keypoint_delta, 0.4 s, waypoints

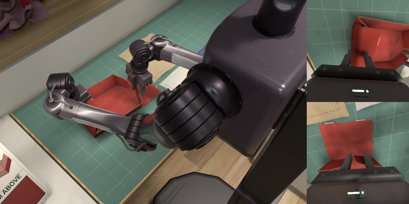R -39 938 785, -5 100 -6, 66 -1 -75, 36. L -241 908 647, 15 97 17, 72 -22 65, 37. Base. Camera 979, 2 79 61, 100 -3 0

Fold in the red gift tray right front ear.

R476501490491497489484498495 L503508498496504491502500497 B500500500
